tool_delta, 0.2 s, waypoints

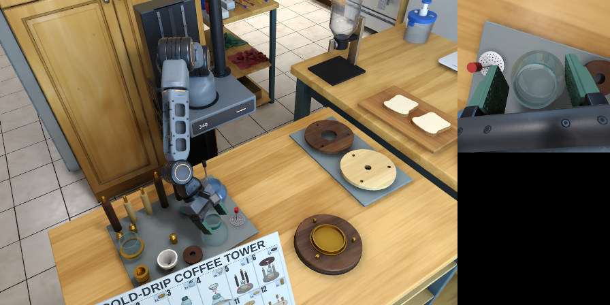R -99 882 638, 49 82 -30, -53 0 -85, 69. Base. Camera 1837, -5 69 72, 100 7 0

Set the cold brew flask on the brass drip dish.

R500501500500500500470 B500500500
